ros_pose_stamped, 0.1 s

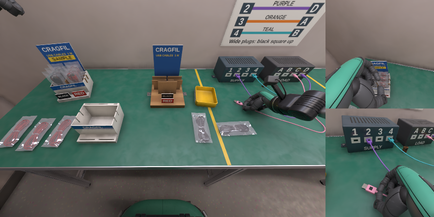R 540 -364 -3, 28 37 -88, 79 -62 -1, 0, tips 18 39 107, 19 51 108, 6 43 73, -10 40 66, -21 39 59. L 546 336 321, 26 -34 -90, -78 -63 1, 5, tips 17 -32 107, 18 -61 108, 6 -44 74, -10 -40 66, -22 -39 59. Base. Head 0 35. Camera 192 0 388, 65 0 -76, 0 -100 0
right_pose: {position: {x: 0.5402, y: -0.3637, z: -0.0034}, orientation: {x: -0.873, y: -0.425, z: -0.215, w: 0.108}}
right_gripper: {position: 0.0000}
right_thumb: {thumb_x: 0.0180, thumb_y: 0.0385, thumb_z: 0.1067}
right_index: {index_x: 0.0191, index_y: 0.0511, index_z: 0.1082}
right_middle: {middle_x: 0.0062, middle_y: 0.0434, middle_z: 0.0735}
right_ring: {ring_x: -0.0097, ring_y: 0.0401, ring_z: 0.0656}
right_little: {little_x: -0.0214, little_y: 0.0394, little_z: 0.0594}
left_pose: {position: {x: 0.5462, y: 0.3356, z: 0.3211}, orientation: {x: 0.881, y: -0.420, z: 0.196, w: 0.098}}
left_gripper: {position: 0.0048}
left_thumb: {thumb_x: 0.0173, thumb_y: -0.0325, thumb_z: 0.1068}
left_index: {index_x: 0.0180, index_y: -0.0611, index_z: 0.1081}
left_middle: {middle_x: 0.0064, middle_y: -0.0435, middle_z: 0.0741}
left_ring: {ring_x: -0.0100, ring_y: -0.0403, ring_z: 0.0661}
left_little: {little_x: -0.0215, little_y: -0.0389, little_z: 0.0593}
base: {forward: 0.0000, left: 0.0000, turn_left: 0.000}
head: {pan: -0.001, tilt: 0.617}

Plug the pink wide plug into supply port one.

right_pose: {position: {x: 0.5403, y: -0.3638, z: -0.0038}, orientation: {x: -0.873, y: -0.424, z: -0.214, w: 0.108}}
right_thumb: {thumb_x: 0.0200, thumb_y: 0.0585, thumb_z: 0.0937}
right_index: {index_x: 0.0231, index_y: 0.0331, index_z: 0.0942}
right_middle: {middle_x: 0.0061, middle_y: 0.0434, middle_z: 0.0710}
right_ring: {ring_x: -0.0097, ring_y: 0.0401, ring_z: 0.0630}
right_little: {little_x: -0.0204, little_y: 0.0394, little_z: 0.0564}
left_pose: {position: {x: 0.5468, y: 0.3354, z: 0.3209}, orientation: {x: 0.881, y: -0.420, z: 0.196, w: 0.098}}
left_gripper: {position: 0.0051}
left_thumb: {thumb_x: 0.0180, thumb_y: -0.0320, thumb_z: 0.1064}
left_index: {index_x: 0.0177, index_y: -0.0616, index_z: 0.1083}
left_middle: {middle_x: 0.0063, middle_y: -0.0437, middle_z: 0.0738}
left_ring: {ring_x: -0.0100, ring_y: -0.0405, ring_z: 0.0665}
left_little: {little_x: -0.0210, little_y: -0.0391, little_z: 0.0591}
base: {forward: 0.0000, left: 0.0002, turn_left: 0.000}
